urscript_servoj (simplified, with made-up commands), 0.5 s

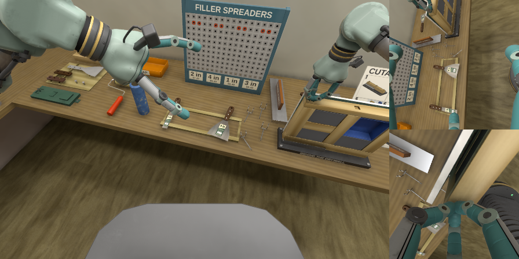R joints 83 47 -75 67 121 -118 -106, 588 -401 259, 3 0 -100, -96 27 -3, 0, tips 0 -5 145, 5 4 147, -5 4 145. L joints 78 41 -49 127 -113 89 -111, 421 41 441, 22 -71 -67, -97 -20 -10, 142, tips 0 82 147, 71 -41 147, -71 -41 147. Torso joints 462. Base. Head 0 52. Camera 97 3 691, 62 0 -78, 0 -100 0
right: servoj([1.4525, 0.8263, -1.3082, 1.1757, 2.1105, -2.0537, -1.8527])
right: rq_move(255)
right: set_thumb([0.000, -0.005, 0.145])
right: set_index([0.005, 0.004, 0.147])
right: set_middle([-0.005, 0.004, 0.145])
left: servoj([1.3634, 0.7073, -0.8486, 2.2244, -1.9800, 1.5615, -1.9445])
left: rq_move(0)
left: set_thumb([0.000, 0.082, 0.147])
left: set_index([0.071, -0.041, 0.147])
left: set_middle([-0.071, -0.041, 0.147])
set_torso([0.462])
set_base([0.000, 0.000, 0.0000])
set_head([-0.0004, 0.8989])

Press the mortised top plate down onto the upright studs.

right: servoj([1.4510, 0.8128, -1.3203, 1.1519, 2.1261, -2.0715, -1.8511])
right: rq_move(210)
right: set_thumb([0.000, 0.015, 0.132])
right: set_index([-0.023, -0.013, 0.124])
right: set_middle([0.019, -0.010, 0.125])
left: servoj([1.3668, 0.7056, -0.8488, 2.2231, -1.9797, 1.5634, -1.9434])
set_base([0.000, 0.000, 0.0003])
